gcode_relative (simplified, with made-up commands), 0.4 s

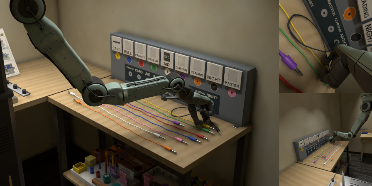R 715 -300 815, 5 -44 -90, 99 13 -1, 4, tips 22 39 127, 24 73 129, 8 52 89, -13 48 79. Camera -502 -1263 1620, 60 70 -39, 76 -66 0

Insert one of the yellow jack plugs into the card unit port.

G91 G1 X-0.1 Y-0.7 Z-13.7 A0.0 B0.1 C0.4 S7.7
